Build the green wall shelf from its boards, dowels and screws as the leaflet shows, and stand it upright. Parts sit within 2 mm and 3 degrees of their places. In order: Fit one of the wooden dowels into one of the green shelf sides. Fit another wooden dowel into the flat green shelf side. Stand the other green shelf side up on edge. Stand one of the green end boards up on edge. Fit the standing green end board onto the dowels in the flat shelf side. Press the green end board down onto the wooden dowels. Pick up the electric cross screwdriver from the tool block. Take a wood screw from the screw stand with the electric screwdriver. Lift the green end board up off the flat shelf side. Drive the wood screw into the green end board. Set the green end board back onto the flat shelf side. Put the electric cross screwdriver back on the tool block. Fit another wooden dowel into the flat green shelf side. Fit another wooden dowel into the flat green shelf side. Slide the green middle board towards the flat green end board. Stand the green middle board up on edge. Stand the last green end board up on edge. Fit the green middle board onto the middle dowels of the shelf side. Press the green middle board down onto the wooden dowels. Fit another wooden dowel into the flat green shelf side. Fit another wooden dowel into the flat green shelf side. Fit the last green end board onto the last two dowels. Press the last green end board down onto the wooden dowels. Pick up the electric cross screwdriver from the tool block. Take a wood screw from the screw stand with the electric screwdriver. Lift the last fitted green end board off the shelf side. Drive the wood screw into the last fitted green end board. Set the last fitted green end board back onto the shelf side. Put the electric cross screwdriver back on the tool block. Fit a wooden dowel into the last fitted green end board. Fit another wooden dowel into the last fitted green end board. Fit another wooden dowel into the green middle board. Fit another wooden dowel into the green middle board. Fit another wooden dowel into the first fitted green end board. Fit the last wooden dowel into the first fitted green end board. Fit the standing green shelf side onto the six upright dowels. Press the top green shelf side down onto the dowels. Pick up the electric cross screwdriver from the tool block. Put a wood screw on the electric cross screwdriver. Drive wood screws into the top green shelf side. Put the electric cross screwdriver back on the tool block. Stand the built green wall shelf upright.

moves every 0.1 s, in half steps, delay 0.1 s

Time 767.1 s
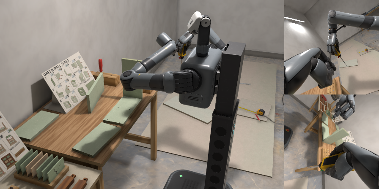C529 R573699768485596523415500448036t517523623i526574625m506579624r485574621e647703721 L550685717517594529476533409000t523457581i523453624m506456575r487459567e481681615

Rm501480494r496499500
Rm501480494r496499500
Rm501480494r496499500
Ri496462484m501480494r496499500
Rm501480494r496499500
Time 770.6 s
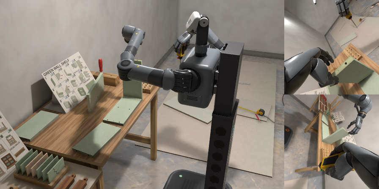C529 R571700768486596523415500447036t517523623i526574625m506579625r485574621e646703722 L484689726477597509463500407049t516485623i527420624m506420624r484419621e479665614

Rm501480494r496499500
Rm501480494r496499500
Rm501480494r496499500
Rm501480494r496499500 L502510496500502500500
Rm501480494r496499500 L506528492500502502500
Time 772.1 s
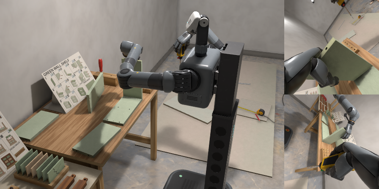C529 R571700768486596523415500447036t517523623i526574625m506579624r485574621e646703722 L480714727477597510462501407050t516486623i527420624m506420624r484419621e479677611

Rm501480494r496499500 L498504498
Rm501480494r496499500 Lt500496500i500503500m500503500r500504500
Rm501480494r496499500 Lt500495500i500505500m500505500r500505500
Rm501480494r496499500 Lr500505500
Rm501480494r496499500 Lt500496500i500505500m500505500r500505500
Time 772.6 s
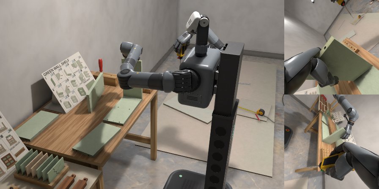C529 R571700768486596523415500447036t517523623i526574625m506579624r485573621e646703722 L480714727477597510462501407043t516483623i526424624m506423624r485423621e479677612

Rm501480494r497499500 Lt500497500i500504500m500504500r500505500
Rm501480494r497499500 Lt500497500i500504500m500504500r500506500
Rt508553469m501480494r497499500 Lt500497500i500504500m500504500r500506500
Rm501480494r497499500 Lt500497500i500504500m500504500r501506500
Rm501480494r497499500 Lt500497500i500504500m500504500r501506500
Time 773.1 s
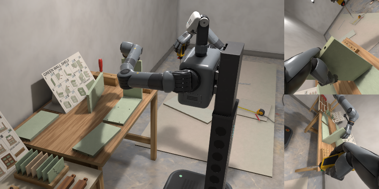C529 R571700768486596523415500447036t517523623i526574625m506579624r485573621e646703722 L480714727477597510462501407032t517478623i526430624m506429624r485431621e479677612

Rm501479494r497499500 Lt500497500i500504500m500504500r501506500
Rm501479494r497499500 Lt500496500i500504500m500504500r501506500
Rm501479494r497499500 Lt500496500i500504500m500504500r501506500
Rm501479494r497499500 Lt500496500i500504500m500504500r501506500
Rm501479494r497499500 Lt500496500i500504500m500504500r500501499
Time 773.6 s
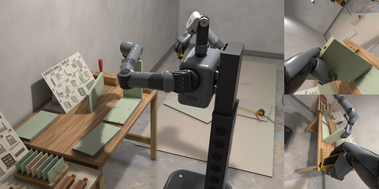C529 R571700768486596523415500447036t516523623i526574625m506579625r485573621e646703722 L480714727477597510462501407022t517473623i525436624m506435624r486439622e479677612

Rm501479494r497499500 Lt500496500i500504500m500504500r500500499
Rm501479493r497499500 Lt500496500i500504500m500505500
Rm501479493r497499500 Lt501500500i500501500m500499500r500501500
Rm501479493r497499500 Lt503477492i499513495m500506497r500504499
Rm501479493r497499500 Lt506458478i498524489m500512494r501507497
Rm501479494r497499500 Lt509448464i497531482m500517491r501510496
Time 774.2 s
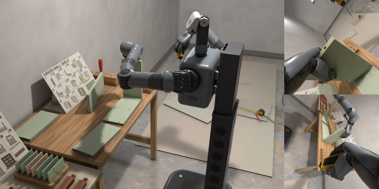C529 R571700768486596523415500447036t516523623i526574625m506579625r485573621e646703722 L480714727477597510462501407013t517469623i525440624m506439624r486439621e479677612

Rm501479494r497499500 Lt509449466
Rm501479493r497499500 Lt509449465i497532482m500518491
Rm501479493r497499500 L498502498500500502500
Rm501479493r497499500
Rm501479493r497499500 Lt510449465
Rm501479493r497499500
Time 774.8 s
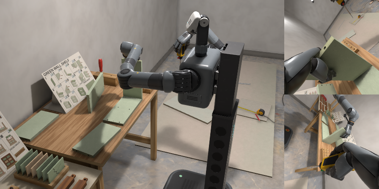C529 R571700768486596523415500447036t516523623i526574625m506579625r485573621e646703722 L480714727476597509462500407011t516467623i525440624m506440624r486440621e479677612

Rm501479493r497499500 L498498494502500500500
Rm501479493r497499500 L493482484506500498500
Rm501479493r497499500 L487462470514500497500
Rm501479493r497499500 L482438455522500495500
Rm501479493r497499500 L482424443524502493500
Rm501479493r497499500 L482424437526502491500
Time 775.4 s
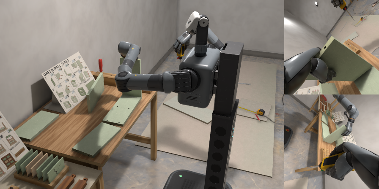C529 R571700768486596523415500447036t516523623i526574625m506579625r485573621e646703722 L477706720480596519463511408011t516468623i525440624m506440624r486440621e475678599

Rm501479493r497499500 L480430437526500491500
Rm501479493r497499500 L477434435526500491500e495506416
Rm501479493r497499500 L475438431526502491500e501510414
Rt509553469m501479493r497499500 L475440427526502491500e505510418
R498496494m501479493r497499500 L475444425526500491500
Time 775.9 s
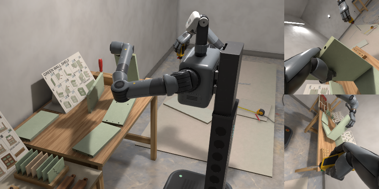C529 R571700768486596523415500447036t517523623i526574625m506579625r485573621e646703722 L470689704489591540465534413011t516468623i525440624m506440624r486440621e474681577

R485494487492502502500m501479493r497499500 L473450423526500491500
R469492475484502505500m501479493r497499500 L471454421526500491500
R451490464476504505500m501479493r497499500 L471458419526502491500
R438488456470504507500m501479493r497499500 L471460417526502491500
R432488453466506509500m501479493r497499500 L471464417526500491500
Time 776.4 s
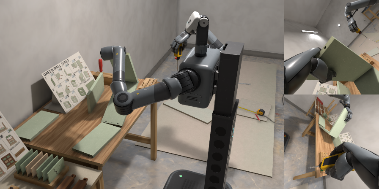C529 R562699762483598510414490450036t517523623i526574625m506579625r485573621e643703726 L462678684496581559469555422011t516468623i525441624m506440624r486440621e479687557

R430488451464506509500m501479493r497499500 L471470417526500491500
R430488449462506509500m501479493r497499500 L471474415528502491500
R428488449462506509500m501479493r497499500e481502515 L469478413528502491500
R428488449464506509500m501479493r497499500 L469484413526500491500
R428490449464506509500m501479493r497499500 L469490413526500489500
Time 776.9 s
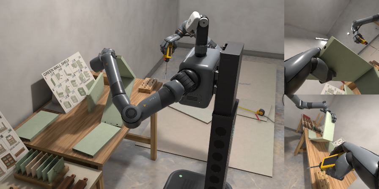C529 R542696749475594478413468462036t517523623i526574625m506579625r485573621e637703731 L454672663502566575474573436011t516468623i525441624m506440624r486440621e489697545

R428490449464506511500i496462484m501479493r497499500 L469496413528502489500
R428490449464506511500m501479493r497499500 L467502413528502491500e536548491
R426492447462506509500m501479493r497499500 L467508413526500491500e534542493
R426492447462506509500m501479493r497499500 L467512413526500489500e532542499
R426492449464508511500m501479493r497499500 L467518415528502489500e530542507
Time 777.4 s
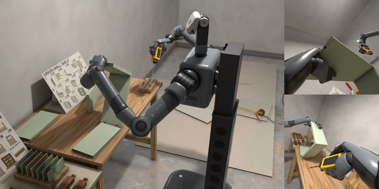C529 R522694734465579449416450480036t517523623i526574625m506579625r485573621e629707734 L445670640507548588481587454011t516468623i525441624m506440624r486440621e498709542

R426492449464508511500m501479493r497499500 L467524417528502489500e526540509
R426492447462506509500i496462484m501479493r497499500 L467530419526500489500e523540515
R426494447462506509500m501479493r497499500 L467534421526500489500e519546531
R424494449464508509500m501479493r497499500 L469538427526502489500e515540535
R424494449464508509500m501479493r497499500 L474540437524502491500e509534536
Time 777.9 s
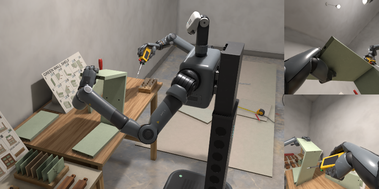C529 R501691720456554429420440504036t517523623i526574625m506579625r485573621e620713735 L436675618511526596490596475011t516468623i525441624m506440624r486440621e504719546

R426494449464508511500i496462484m501479493r497499500 L478536451518500491500e505530536
R428496451464508511500m501479493r497499500 L483534463516500493500e503520528
R438496452470506507500m501479493r497499500 L485532469514502493500
R450496456478504505500m501479493r497499500 L485532471514502493500t511449465
R462496455486504505500m501479493r497499500 L487524468514500495500e499512522
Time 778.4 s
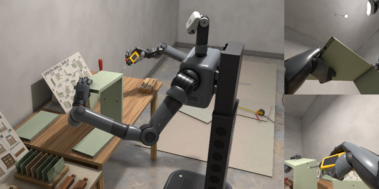C529 R482689706449528419426438526036t517523623i526574625m506579625r485573621e608719735 L430682605512511599496599490011t516468623i525441624m506440624r486440621e504723552

R474496453m501479493r497499500 L489524466512500496500e497512528
R482498455m501479493r497499500 L491524470512500496500
R486498461m501479493r497499500e487470527 L491522474510500496500
R493498478m501479493r497499500e493478518 L495514486506500496500
R498498492m501479493r497499500e498490508 L500504496
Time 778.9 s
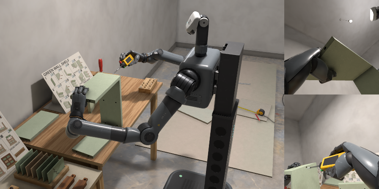C529 R475689695447523418427438530036t517523623i526574625m506579625r485573621e604714739 L427688597512500599499600500011t516468623i525441624m506440624r486440621e503724556

R502498500m501479493r497499500e500498500 L502500504
Rm501479493r497499500e502500500
Rm501479493r497499500
Rm501479493r497499500
R498498500m501479493r497499500
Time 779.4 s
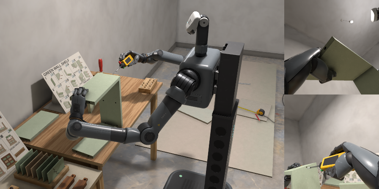C529 R475689695447523419427438530036t517523623i526574625m506579625r485573621e604714739 L427688597512500599500600500011t516468623i525441624m506440624r486440621e503724556

R488498500496498502500m501479493r497499500
R478498499496496502500m501479493r497499500
R484498499m501479493r497499500
Rm501479493r497499500
Rm501479493r497499500 L502498502500500500500
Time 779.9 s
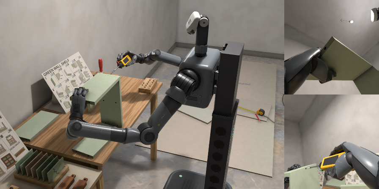C529 R472688694448521417427438530036t517523623i526574625m506579625r485573621e599717738 L426688597512500599500600500011t516468623i525441624m506440624r486440621e504724556

R504498502498500500500m501479493r497499500
Rm501479493r497499500
Rm501479493r497499500 L500496498
Rm501479493r497499500
Rm501479493r497499500
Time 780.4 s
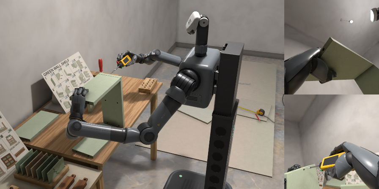C529 R472688695448521417427438530036t517523623i526574625m506579625r485573621e599718737 L427688597513501599500600499011t516468623i525441624m506441624r486441621e503724556

Rm501479493r497499500
R504498502m501479493r497499500 Lt512448464i497530483
Rm501479493r497499500
Rm501479493r497499500
Rm501479493r497499500
Rm501479493r497499500
Rm501479493r497499500
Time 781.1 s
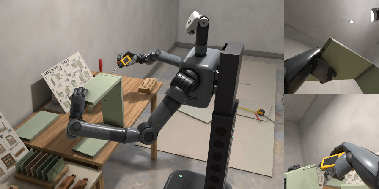C529 R472688695448521417427439530036t517523623i526574625m506579625r485573621e600718737 L426688597513501599500600500011t517469623i525441624m506441624r486441621e503724556

R508498498502502500500m501479493r497499500
R518496493502504500500m501479493r497499500
R524494491502506500500m501479493r497499500e528440539
R524494491502506500500m501479493r497499500
R520496495502504500500m501479493r497499500
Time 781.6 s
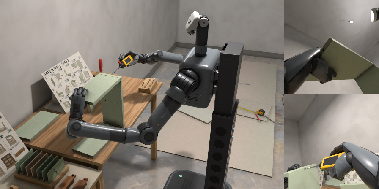C529 R476688693445522419428438532036t517523623i526574625m506579625r485573621e605706744 L427688597513500599500600500011t517469623i525441624m506441624r486441621e503724556

Rm501479493r497499500
Rm501479493r497499500
Rm501479493r497499500
Rm501479493r497499500
R500496496m501479493r497499500
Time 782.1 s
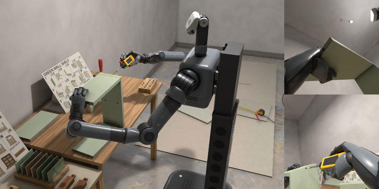C529 R477688693445522420428438532036t517523623i526574625m506579625r485573621e606703746 L426688597513501599500600500011t517469623i525441624m506441624r486441621e503724556

R498496492m501479493r497499500
R498496492m501479493r497499500
R498496492m501479493r497499500
Rm501479493r497499500
Rm501479493r497499501
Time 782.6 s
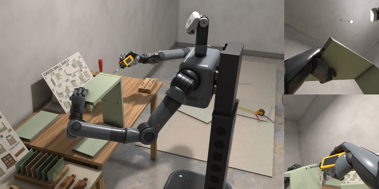C529 R476687691445522420428438532036t517523623i526574625m506579625r485573621e604694750 L426688597513501599500600500011t517469623i525441624m506441624r486441621e503724556

Rm501479493r497499501
Rm501479493r497499500
Rm501479493r497497500
R502500500m501479493r497497500
Rm501479493r497498500
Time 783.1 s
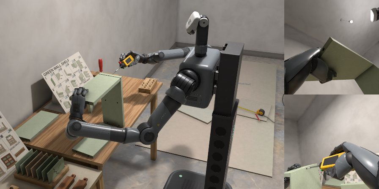C529 R476688691445523420428438532036t517523623i526574625m506578625r485572621e604694750 L426688597513501599500600500011t517468623i525441624m506441624r486441621e503724556

R502500500m501479493r497498500
Rm501479493r497498500
Rm501479493r497498500
Rm501479493r497498500
Rm501479493r497498500
Rm501479493r497498500
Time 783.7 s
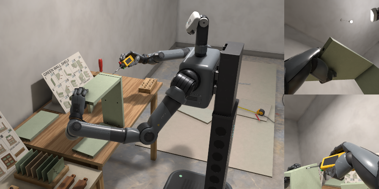C529 R476688691445522420428438532036t517523623i526574625m506578624r485571621e604694750 L427688597513501599500600500011t517468623i525441624m506441624r486441621e503724556

R500498500m501479493r497498500
Ri496461483m501479493r497498500
Rm501479493r497498500
Rm501479493r497498500
Rm501479493r497498500
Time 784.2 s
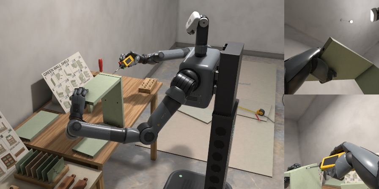C529 R476688691445522420428438532036t517523623i526573625m506578624r485570621e604694750 L427688597513501599500600500011t517468623i525441624m506441624r486441621e503724556

Rm501479493r497498500
Rm501479493r497498500
Rm501479493r497498500
Rm501479493r497499500
Rm501479493r497499500
Rm501479493r497499500
Rm501479493r497498500
R500498498m501479493r497498500
R500498496500502500500t510554468m501479493r497498500
R500498496m501479493r497498500
R500498496i496461483m501479493r497499500
